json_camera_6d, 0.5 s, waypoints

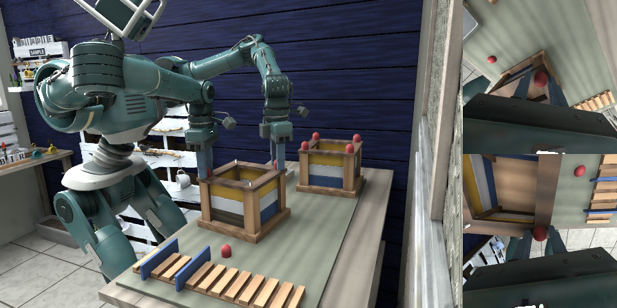R -68 45 903, 6 96 26, -29 27 -92, 35. L 129 25 933, 6 96 27, 21 25 -95, 35. Base. Camera 451, -6 -96 -27
{"right": {"position": [-0.068, 0.045, 0.903], "rotation": [0.954, 0.020, -0.298, -0.292, 0.268, -0.918], "gripper": 0.035}, "left": {"position": [0.129, 0.025, 0.933], "rotation": [0.977, -0.116, 0.182, 0.206, 0.253, -0.945], "gripper": 0.035}, "base": [0.000, 0.000, 0.000]}

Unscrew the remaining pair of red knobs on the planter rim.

{"right": {"position": [-0.068, 0.045, 0.903], "rotation": [0.160, 0.251, -0.955, -0.985, 0.103, -0.138], "gripper": 0.035}, "left": {"position": [0.128, 0.024, 0.932], "rotation": [0.614, 0.175, -0.769, -0.786, 0.218, -0.578], "gripper": 0.035}, "base": [0.000, 0.000, 0.000]}
